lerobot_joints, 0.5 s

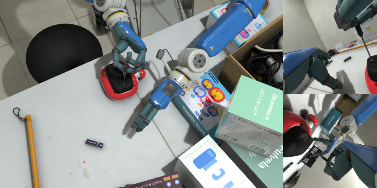R joints -12 37 -4 135 1 -37 -50, 528 -309 137, 83 -53 -17, 53 85 -1, 0, tips 18 36 107, 19 54 108, 7 44 66. L joints 63 3 -69 55 7 -9 73, 635 -289 50, 21 -62 -76, -65 49 -58, 85, tips 15 3 124, 21 -97 125, 4 -97 125. Torso joints 502. Base. Camera 1125 -509 1289, -41 17 -90, 29 96 6
{"right_j1.pos": -12.3, "right_j2.pos": 37.1, "right_j3.pos": -4.0, "right_j4.pos": 135.5, "right_j5.pos": 1.1, "right_j6.pos": -37.1, "right_j7.pos": -49.9, "right_grip.pos": 0, "right_thumb_x.pos": 18.1, "right_thumb_y.pos": 35.6, "right_thumb_z.pos": 106.9, "right_index_x.pos": 19.2, "right_index_y.pos": 53.6, "right_index_z.pos": 107.8, "right_middle_x.pos": 6.8, "right_middle_y.pos": 44.4, "right_middle_z.pos": 65.6, "left_j1.pos": 63.4, "left_j2.pos": 2.8, "left_j3.pos": -68.7, "left_j4.pos": 54.7, "left_j5.pos": 7.2, "left_j6.pos": -8.9, "left_j7.pos": 73.4, "left_grip.pos": 88, "left_thumb_x.pos": 15.2, "left_thumb_y.pos": 3.1, "left_thumb_z.pos": 124.3, "left_index_x.pos": 21.1, "left_index_y.pos": -96.5, "left_index_z.pos": 125.4, "left_middle_x.pos": 4.2, "left_middle_y.pos": -96.8, "left_middle_z.pos": 125.2, "t1.pos": 502.5, "forward.pos": 0.0, "left.pos": 0.0, "turn_left.pos": 0.0}

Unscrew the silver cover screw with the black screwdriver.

{"right_j1.pos": -12.6, "right_j2.pos": 36.8, "right_j3.pos": -4.2, "right_j4.pos": 135.0, "right_j5.pos": 0.7, "right_j6.pos": -36.4, "right_j7.pos": -49.9, "right_grip.pos": 0, "right_thumb_x.pos": 17.7, "right_thumb_y.pos": 38.7, "right_thumb_z.pos": 105.8, "right_index_x.pos": 19.9, "right_index_y.pos": 49.5, "right_index_z.pos": 105.1, "right_middle_x.pos": 6.8, "right_middle_y.pos": 44.4, "right_middle_z.pos": 65.8, "left_j1.pos": 63.4, "left_j2.pos": 2.7, "left_j3.pos": -68.7, "left_j4.pos": 54.6, "left_j5.pos": 7.2, "left_j6.pos": -8.9, "left_j7.pos": 73.4, "left_grip.pos": 88, "left_thumb_x.pos": 15.2, "left_thumb_y.pos": 3.1, "left_thumb_z.pos": 124.3, "left_index_x.pos": 21.1, "left_index_y.pos": -96.5, "left_index_z.pos": 125.4, "left_middle_x.pos": 4.2, "left_middle_y.pos": -96.8, "left_middle_z.pos": 125.2, "t1.pos": 502.5, "forward.pos": 0.0, "left.pos": 0.0, "turn_left.pos": 0.0}
